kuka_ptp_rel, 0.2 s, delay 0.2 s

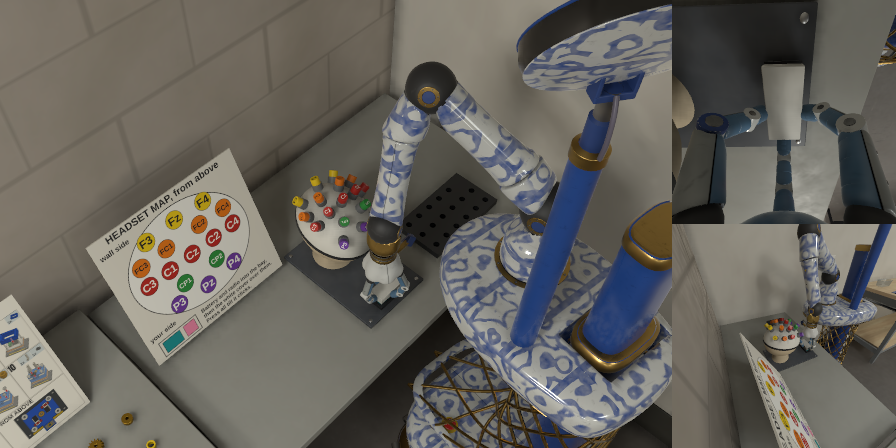R joints -22 47 27 133 -79 21 -38, 281 224 788, 1 -3 -100, -92 39 -2, 38, tips 0 -28 146, 24 14 146, -22 13 145. Torso joints 576. Base. Camera -457 912 2331, 49 -37 -79, -61 -79 -1

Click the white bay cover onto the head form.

PTP_REL {A1 -0.62, A2 0.58, A3 -0.79, A4 -0.14, A5 -1.56, A6 -0.48, A7 1.52}
GRIP(23.2)
